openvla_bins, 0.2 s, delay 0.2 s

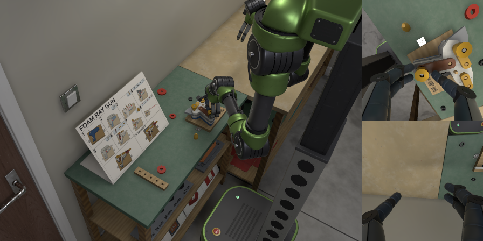R 321 -447 1777, -17 50 85, -48 71 -51, 86, tips 0 -52 145, 12 52 147, -12 51 146. L 140 -42 1672, -4 69 72, -38 -68 63, 34, tips 0 27 146, 12 -25 146, -12 -25 146. Base. Camera 1281, 3 -68 -73

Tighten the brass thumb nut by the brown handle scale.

128 128 128 128 128 128 175 128 128 128 128 128 128 128 128 128 138 132 125 128 128 128 69 128 128 128 128 128 128 128 128 128 128 128 128
